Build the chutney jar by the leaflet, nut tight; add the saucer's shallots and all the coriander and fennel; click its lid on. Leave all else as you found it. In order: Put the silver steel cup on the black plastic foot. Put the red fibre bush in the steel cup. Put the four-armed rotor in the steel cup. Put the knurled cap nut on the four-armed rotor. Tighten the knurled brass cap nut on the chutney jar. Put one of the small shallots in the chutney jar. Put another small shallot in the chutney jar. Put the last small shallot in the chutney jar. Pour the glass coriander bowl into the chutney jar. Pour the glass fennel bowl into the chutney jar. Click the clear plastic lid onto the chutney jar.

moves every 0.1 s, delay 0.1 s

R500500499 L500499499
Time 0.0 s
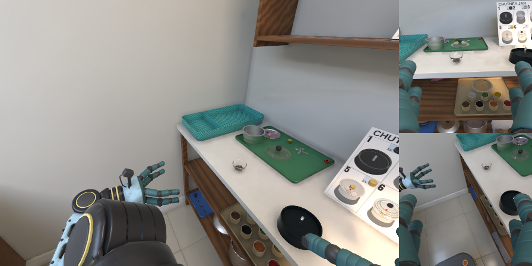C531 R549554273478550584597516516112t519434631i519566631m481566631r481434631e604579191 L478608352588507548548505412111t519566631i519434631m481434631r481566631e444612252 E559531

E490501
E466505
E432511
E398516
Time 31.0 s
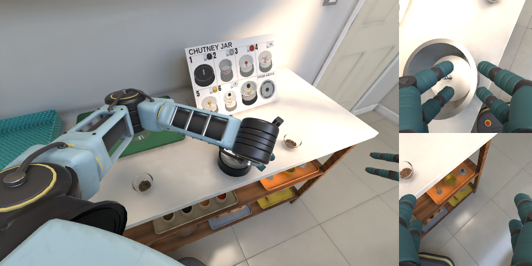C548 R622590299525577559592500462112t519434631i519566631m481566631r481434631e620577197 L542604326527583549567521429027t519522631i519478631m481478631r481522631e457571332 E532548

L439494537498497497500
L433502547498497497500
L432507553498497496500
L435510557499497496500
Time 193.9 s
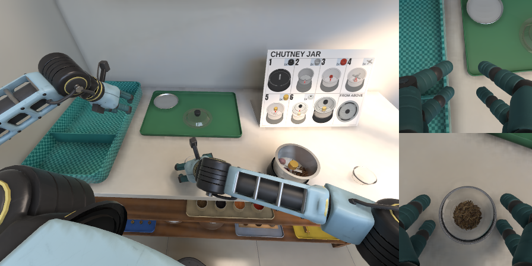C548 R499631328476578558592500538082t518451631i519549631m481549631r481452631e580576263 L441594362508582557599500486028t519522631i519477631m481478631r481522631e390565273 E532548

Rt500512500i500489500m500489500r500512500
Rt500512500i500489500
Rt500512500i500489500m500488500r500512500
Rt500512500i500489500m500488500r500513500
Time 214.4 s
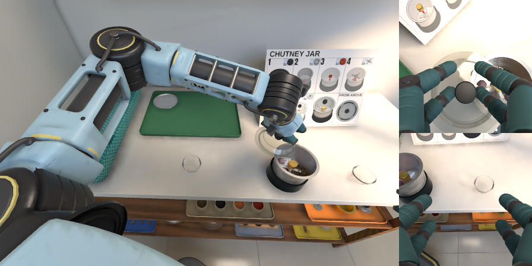C548 R620591282504564577600500495078t518453631i519547631m481547631r481453631e613554164 L571596332545581536562500422019t519518631i519482631m481481631r481520631e474541331 E532548

L525508475m500510497
L512505487500502499500
Lr500489497
hold
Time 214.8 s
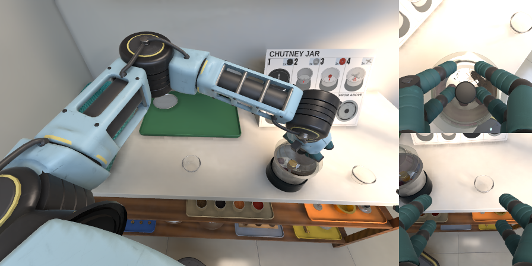C548 R620591282504564577600500495078t518453631i519547631m481547631r481453631e613554164 L579598324547581534559500419019t519518631i519482631m481481631r481520631e480542329 E532548

Lm500511497
Lr500489496
L498501500r500488496
L498507501m500512496
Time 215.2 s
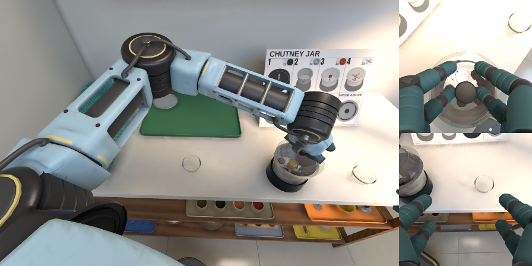C548 R620591282503564577600500495078t518453631i519547631m481547631r481453631e613554164 L579598324548581534559500419019t519518631i519482631m481480632r481519631e481542329 E532548

L498513502
L498516502r500488496
L499515501
L499513500m500513496r500487496
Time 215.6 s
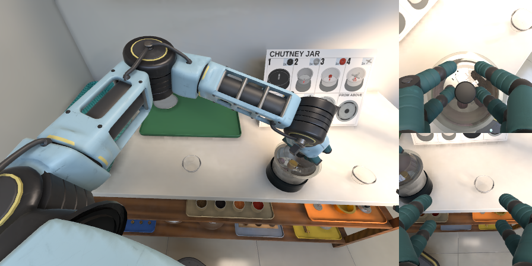C548 R620591282504564577600500495078t518453631i519547631m481547631r481453631e613554164 L579602325547581534559500419019t519518631i519482631m481481631r481519631e481544329 E532548

L499511499
hold
hold
L498508500m500514496
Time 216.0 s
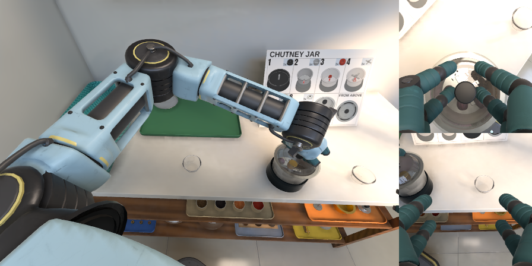C548 R620591283504564577600500495078t518453631i519547631m481547631r481453631e614554164 L580603325548581534558500419019t519518631i519482631m481481631r481519631e482545329 E532548

Lr500487495
Lm500514495r500486495
hold
L498507500
L498503500m500515496
L498499500
L498494500r500485496
L498491500
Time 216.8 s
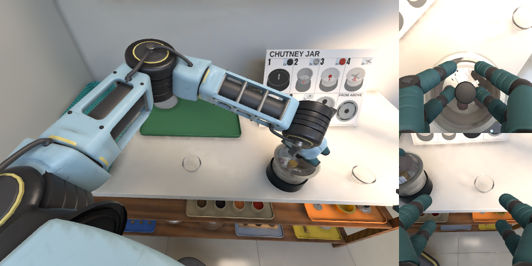C548 R620591283503564577600500495078t518453631i519547631m481547631r481453631e613554164 L579603325547581534559500419019t519518631i519482631m481481631r481519631e481545329 E532548

L498490500m500515495
Lr500484495
Lm500516495
Lr500484494
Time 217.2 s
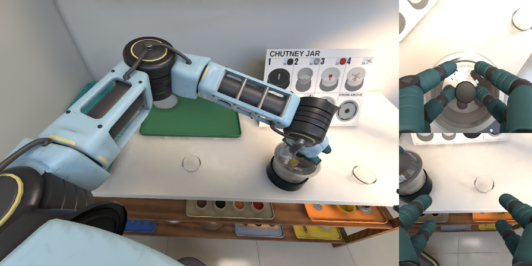C548 R620591282503564577600500495078t518453631i519547631m481547631r481453631e613554163 L579601325548581534559500419019t519518631i519482631m481481632r481519632e481544329 E532548

Lm500516494
L499498499
Lm500517494r500483494
Lr500483493
